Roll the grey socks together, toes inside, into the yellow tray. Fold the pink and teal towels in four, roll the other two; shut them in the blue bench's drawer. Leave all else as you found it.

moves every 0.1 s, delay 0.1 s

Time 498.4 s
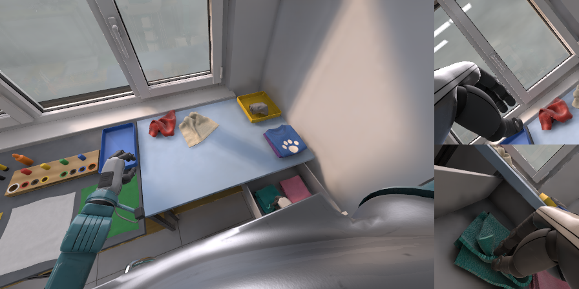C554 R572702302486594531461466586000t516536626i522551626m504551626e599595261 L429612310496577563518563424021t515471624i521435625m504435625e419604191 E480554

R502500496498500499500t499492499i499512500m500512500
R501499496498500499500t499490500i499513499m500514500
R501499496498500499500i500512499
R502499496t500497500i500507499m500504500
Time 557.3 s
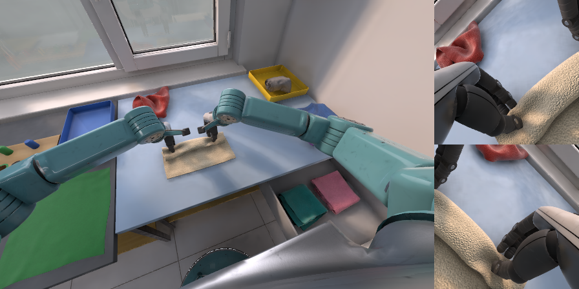C554 R493616343499599488461511591013t515533624i521560625m504561625e574574309 L457616332508599490530488405011t515468626i521441626m504442626e405563264 E480554

Rm500495500 Li500508499m500506500
Ri500495500m500494500 Li500509498m500506500
Ri500494500m500494499 Li500503499m500507499
Ri500494500m500493499 Lt500489497i499506498m500503498
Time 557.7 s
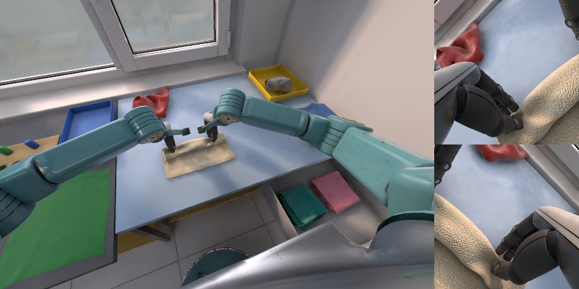C554 R493615343499599488461511591011t515531624i521556626m504556626e574574309 L457616332508599490530488405007t515469626i521448626m504448627e405563264 E480554

R501503499i500493499m500493499 Lt501483496i499509497m500504497
Rt500501500i500493498m500493499 Lt501479494i499512496m500505497
Rt500504499i500495498m500497498 Lt501481494
Rt501510498i500493497m500496497 Lt501481494
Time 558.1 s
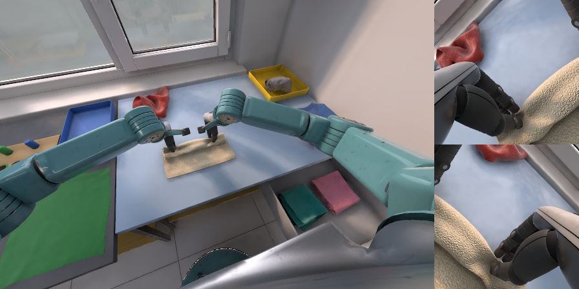C554 R493615343499599488461511591007t515529625i521551626m504552627e574574309 L457616332508599490530488405002t515467626i521450626m504449626e405563264 E480554

Rt501515496i499491496m500495496 Li498510496m501506497
Rt501516495i499490496m501495497
Rt501515496 L500503499t501480494
R501503499
L500503498
